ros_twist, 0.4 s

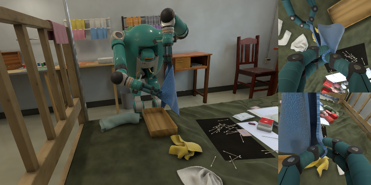R 709 -111 323, 37 85 -37, 90 -23 36, 0, tips 0 -8 146, 12 4 147, -12 4 147. L 663 -32 469, 14 -3 -99, -79 59 -13, 0, tips 0 5 145, 12 0 145, -12 -1 147. Base. Camera 1448 -365 597, -93 19 -32, 22 97 -6

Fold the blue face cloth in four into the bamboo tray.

right_twist: {linear: {x: -0.011, y: -0.092, z: 0.019}, angular: {x: -0.28, y: -0.09, z: -0.06}}
right_gripper: {position: 0.000}
right_thumb: {thumb_x: 0.000, thumb_y: 0.000, thumb_z: 0.000}
right_index: {index_x: 0.000, index_y: 0.000, index_z: 0.000}
right_middle: {middle_x: 0.000, middle_y: 0.000, middle_z: 0.000}
left_twist: {linear: {x: -0.009, y: -0.043, z: -0.006}, angular: {x: 0.02, y: -0.08, z: -0.68}}
left_gripper: {position: 0.000}
left_thumb: {thumb_x: 0.000, thumb_y: 0.000, thumb_z: 0.000}
left_index: {index_x: 0.000, index_y: 0.000, index_z: 0.000}
left_middle: {middle_x: 0.000, middle_y: 0.000, middle_z: 0.000}
cmd_vel: {linear: {x: 0.000, y: 0.000}, angular: {z: 0.000}}
